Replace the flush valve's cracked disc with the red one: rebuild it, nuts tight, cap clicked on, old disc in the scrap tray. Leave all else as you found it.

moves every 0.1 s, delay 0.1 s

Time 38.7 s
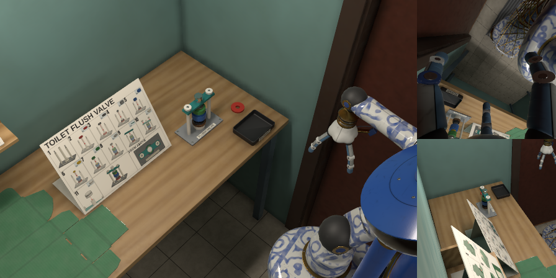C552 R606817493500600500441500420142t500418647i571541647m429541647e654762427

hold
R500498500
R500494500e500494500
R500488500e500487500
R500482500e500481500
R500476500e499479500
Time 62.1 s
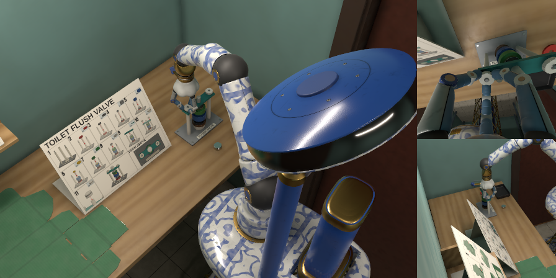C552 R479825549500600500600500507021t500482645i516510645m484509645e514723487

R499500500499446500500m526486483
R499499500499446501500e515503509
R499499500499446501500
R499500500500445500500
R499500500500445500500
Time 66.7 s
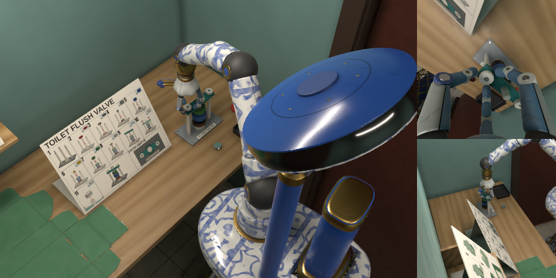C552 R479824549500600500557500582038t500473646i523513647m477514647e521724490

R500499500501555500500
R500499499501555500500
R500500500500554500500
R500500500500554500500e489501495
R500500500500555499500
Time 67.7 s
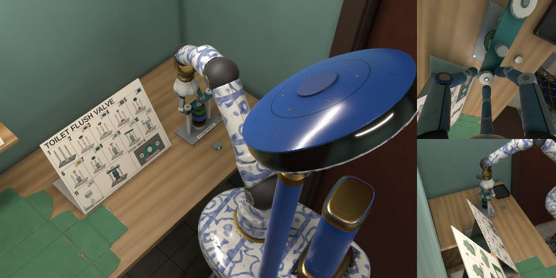C552 R479825549500600500562500421038t500473646i523513647m477514647e508723484

hold
R500500500500498500500t500502500i497499500m502498500
R500500500500497500500t500504500i495498500m504497500
R500500500500497500500t500504500i495497500
R500500500500498500500t500504500i495497500m504498500
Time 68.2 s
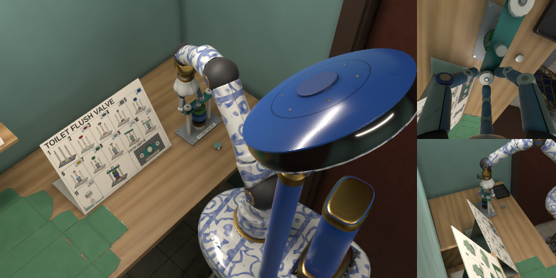C552 R479825549500600500562500421033t500475646i521512647m478512647e508723484

R500500500500498500500t500504500i497498500m504498500
R500500500500494500500t500502499i495497498m504498498
R500500500500476500500t500506497i489494494m510495495
R500499500500457500500t500508496i487492493m512493494
R500499500500447500500t500508496i487491493m512494494
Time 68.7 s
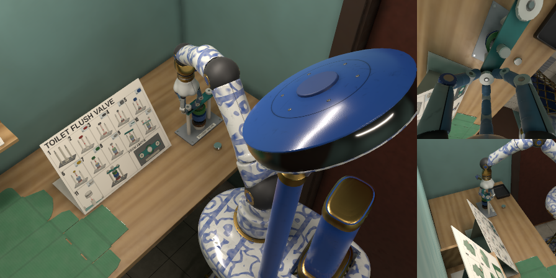C552 R479825549500600500574500433024t500480646i517510647m483509646e509723484

R500499500500445500500t500509496i486491492m514493493
R500499500500445501500t500511495i484490491m516493492
R500499500499446501500i484489490m517492491
R500499500499446500500e515501508
R500499500500445500500
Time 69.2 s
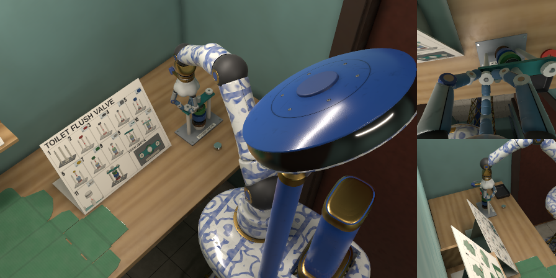C552 R479825549500600500597500524022t500481645i516510646m483509645e514723487

R500499499500446501500
R500499499499446500500
R500499499499446500500
R500499499499445500500e515504508
R500499499500445501500
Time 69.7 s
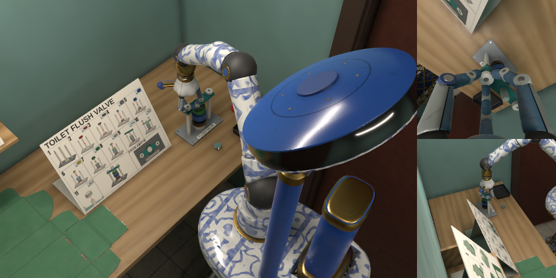C552 R479825550500600500534500594022t500481645i516509646m483509645e521724491

R500499500500446501500
R500499500499445500500
R500499499499445500500
R500499499500446500500
R500499499500446500500e514507508
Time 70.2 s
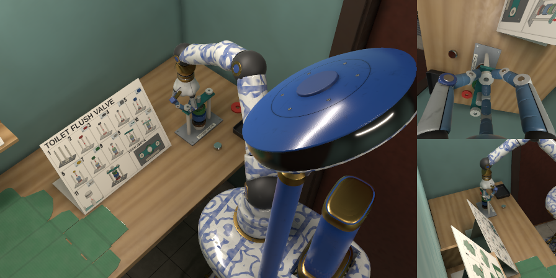C552 R479825550500600500439500579022t500481645i516509646m483509645e528726494

R500499500499446500500
R500499500499446500500
R500499499500445500500
R500499499500445500500
R500499500499446500500e513510508
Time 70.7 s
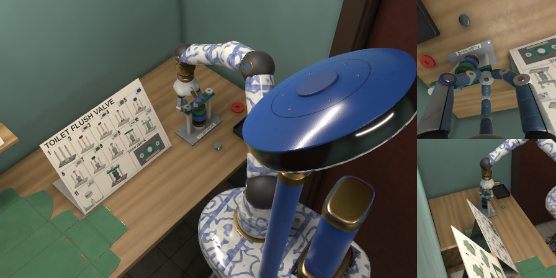C552 R480825549500600500400500492022t500481645i516509646m483509645e534730498

R500499500499446500500
R500499500500445500500
R500499500500449501500
R500499500500468501500
R500499500500487500500
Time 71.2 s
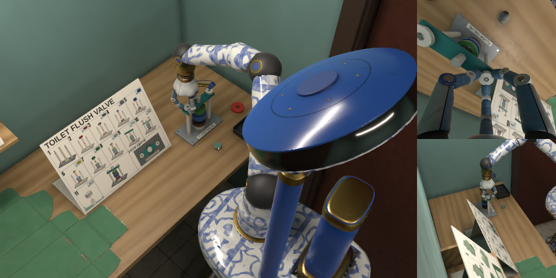C552 R480825549500600500450500413022t500480645i516509646m484509645e540735502

hold
Rt500507497i490493495m510496495
hold
hold
Ri489493494
R500498500
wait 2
R500498500500501500500t500506497i491494495m508496496
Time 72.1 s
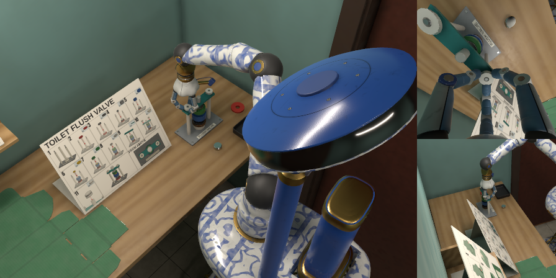C552 R480825549500600500460500408023t500480645i517509646m484509645e540735502

R500498500500503500500t500502499i497498499m503499499
R500498500500503500500t500499500i501500500m499500500
R501497501500506500500t500499500i501501500m499501500
R501498501500524500500t500498500i501501500m498501500e498498498
R500500500500543500500t500498500i501501500m498501500
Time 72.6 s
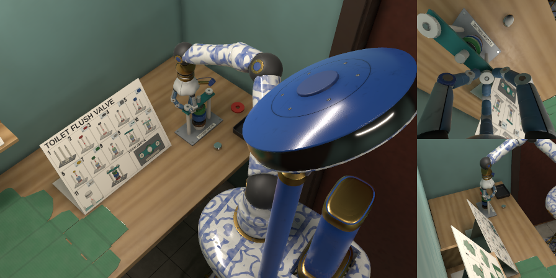C552 R480824550500600500452500412026t500479646i519510647m482510646e540735502

R500500499500553500500t500497500i502502500m497501500
R500499500501554500500i502502499
R500500500500554500500i503502499m498501500e490491493
R500500500500554500500t500498501i503502500m498501500
R500500500500555499500m498501501
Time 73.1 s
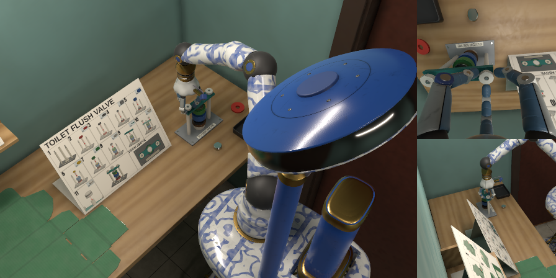C552 R480824550500600500401500488033t500476646i522512646m479512646e535731499

R500499499500555500500t500498501m498501501e489493493
R500499500500555500500
R501500500500554500500
R499500500501554500500
R500499500500555499500m500501500e489495494
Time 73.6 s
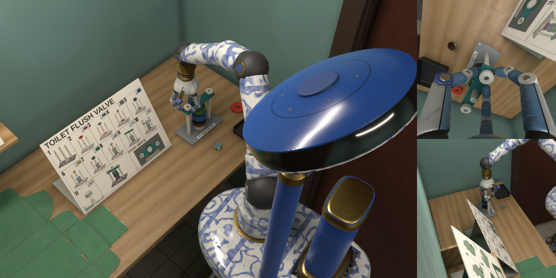C552 R480824550500600500429500571037t500474647i523513646m477513647e529727495

R500499500500555500500
R500500500500554500500
R500500499501554500500
R500499500501555499500
R500499500500555500500e489498494
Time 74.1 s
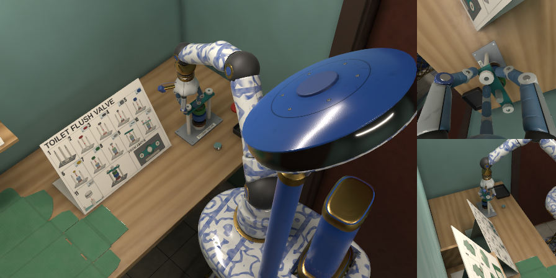C552 R479824549500600500530500595038t500474647i523513646m477514647e522724491

R500500500500554500500
R500500500500554500500
R499499500501554499500
R500500500501555499500e489498494
R500500500500555500500
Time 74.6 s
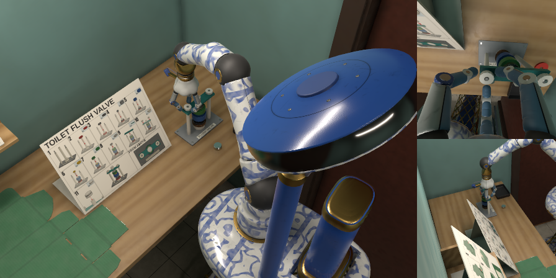C552 R479824550500600500593500536038t500473647i523513646m477514647e516723487

R501500500500554500500
R500500499500554499500
R499501499501554499500
R500501500501551500500
R500500500500533500500
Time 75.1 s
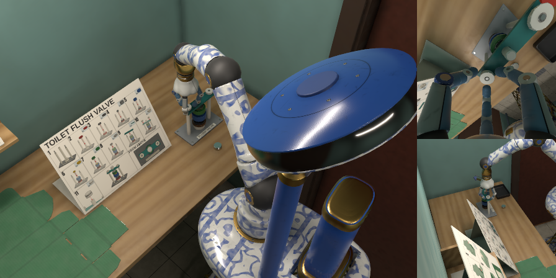C552 R479824549500600500575500434038t500473647i523513646m477514647e509723484

R500500500500512500500
hold
hold
R500499500500499500500t500503500i498499500m503498500
R500499500500498500500t500505500i496498500m505497500
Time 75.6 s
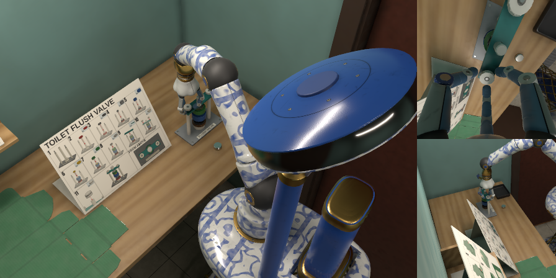C552 R479824549500600500561500421037t500474647i523513646m477514647e507723483

R500500500500497500500t500505500
R500500500500497500500t500505500i496498500m504497500
R500500500500497500500i496498500
R500500500500494500500t500503499i497498499m504498498
R500500500500476500500t500508497i491494496m510494495e508500504
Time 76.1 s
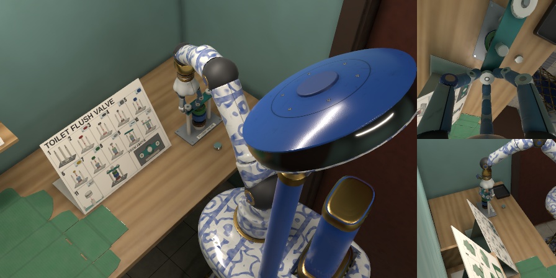C552 R479824549500600500565500424026t500480647i519511647m482510647e507723483

R500500500500457500500t500513494i484491492m517491491
R501499500500447500500t500514493i482489490m518490490
R501499500500446500500m518490490
R500499500499446500500i484490490
R500499500499445500500e515501508
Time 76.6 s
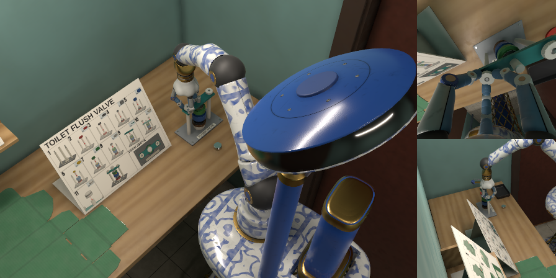C552 R479825549500600500600500494022t500482646i517510646m484509646e512723486

R500499501500446501500i484489491
R500499501500446501500
R500499501500445500500
R500499501499445500500
R500499500499446500500
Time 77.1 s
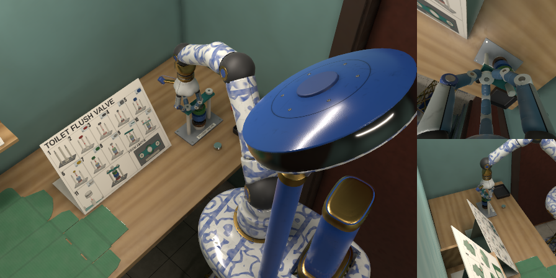C552 R479824549501600500559499581022t500481646i516510646m483508646e519723489

R500499500499446501500t500514493m519492490e515504508
R500499500500445501500
R500499501500445501500
R499500500500446500500
R499500500499446500500e513507509
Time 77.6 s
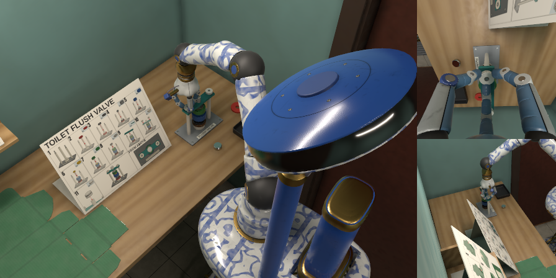C552 R480824550500600500465500594022t500481646i517509646m484509646e526725493

R499499500499445500500
R499500500500446500500
R499500500500445500500
R500499500499445500500
R500500500499446500500e514510509
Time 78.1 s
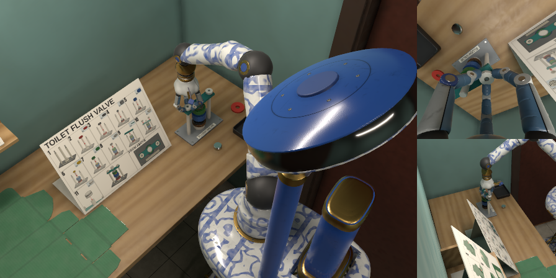C552 R480824550500600500405500531022t500481646i517509646m484509646e532728496

R500500499500446500500
R500499499500446500500
R500499499499445500500
R500500500499445500500
R500500500500449500500e511511507
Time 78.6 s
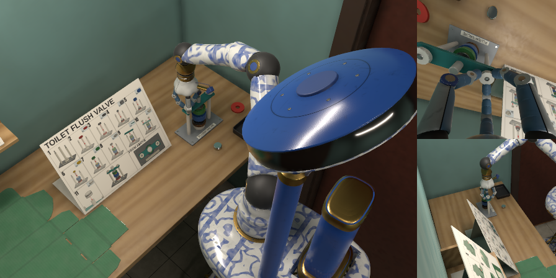C552 R480824550500600500428500430022t500482646i517509646m484509646e538733500

R500499500500468500500
R501499500500488500500i483490490m517490490
hold
Rt500509496i488493494m511493494
Rt500507497i491495496m509495496
R500498500500501500500t500502499i497498499m503498499
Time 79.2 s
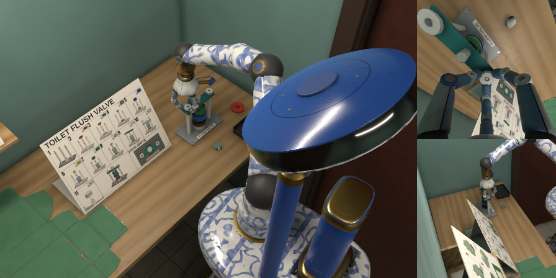C552 R480824550500600500460500408022t500482646i517510646m484509646e541736502

R500498500500502500500t500499500i501500500m501500500
R500498500500503500500t500499500i501500500m499500500
R500499500500506500500t500498499i501501499m499500499
R500499499500524500500i501501499m498501499
R500499499500543500500t500495500i504502499m495503499
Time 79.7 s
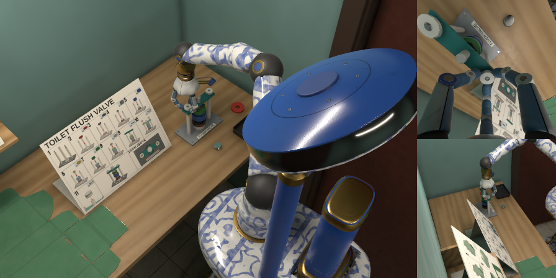C552 R480824550500600500452500412027t500479646i520511646m482511646e541736502

R500500500500552500500t500495501i504502500m495503500e491491494
R500500500500555500500t500496501i503502501
R500500500500555500500
R500499500500554500500
R500499500500554499500t500499500e490493493
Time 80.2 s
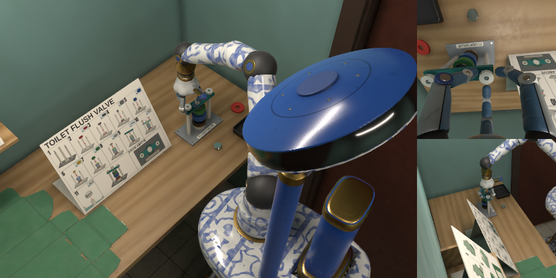C552 R480824550500600500402500479037t500474646i523513646m477514646e535731499

R500500500500554499500
R500500500500555500500
R500499500501554500500
R500500500501554500500
R500500500500555500500e490495494
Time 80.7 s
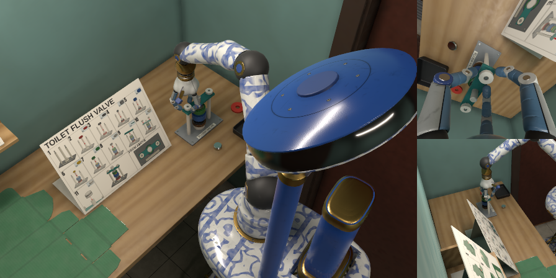C552 R479824550500600500436500577038t500473646i524513647m477514646e529727495

R500500500500555500500
R500499500500555500500
R500499499500555499500
R500500499500555499500
R500500500501554500500e490497494
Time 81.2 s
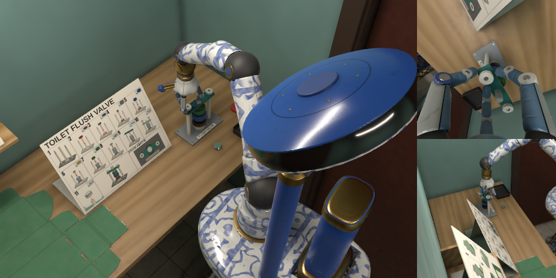C552 R479824549500600499531501595038t500473646i524513647m477514646e522724491

R500499500501554500500
R501499500501554500500
R500500500500555500500
R500500500500555500500
R500500500500555499500e489500494
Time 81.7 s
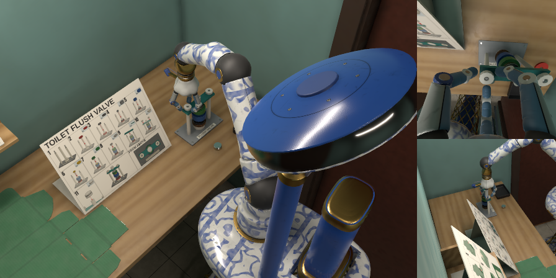C552 R479824549500600500597501526038t500473646i524513647m477514646e516723487

R500500500500554499500
R500500500500554499500
R499500500501554500500
R500501499501551500500
R500501499500532500500
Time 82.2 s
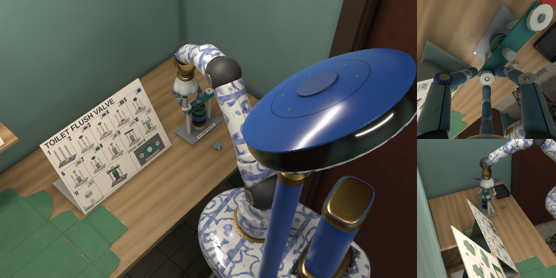C552 R479824550500600500575500434038t500473646i524513647m477514646e510723484

R500500500500513499500
hold
hold
R501500500500499500500
hold
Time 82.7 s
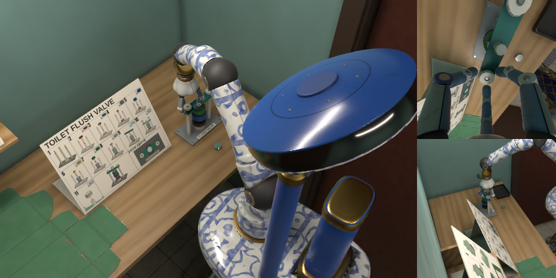C552 R479824549500600500560500420038t500473646i524513647m477514646e507723483

R500500500500499500500t500504500i496498500m503498500
R500500500500498500500
R500500500500497500500t500504500i496498500m503498500
R500500500500497500500t500504500i496498500m503498500
R500500500500497500500t500504500i496498500m503498500
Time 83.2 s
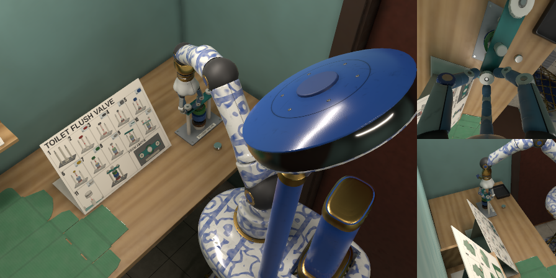C552 R479824549500600500563500422030t500477646i520511647m480512646e507723483

Rm503498500
R500499500500486500500t500503499i495497498m504498499
R500499499500466500500t500506497i490494495m509495496e511498505
R500500500499451501500t500510495i487491492m512493493
R500500500499446501500t500511495i485491492m513493493
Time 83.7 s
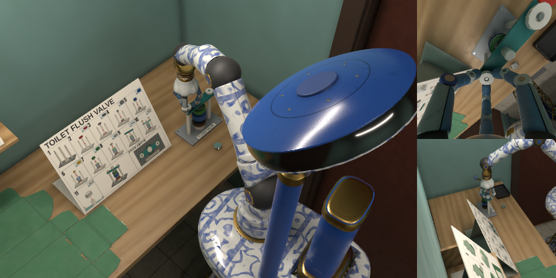C552 R479824549501600500585499448023t500481646i517510646m483510646e509723484

R500499500500446500500t500512494i484490491m515492492
R500499500500446500500t500513494i483489490m517492491
R500499500500446501500
R500499500499445501500t500512494e515502508
R500499500499446500500
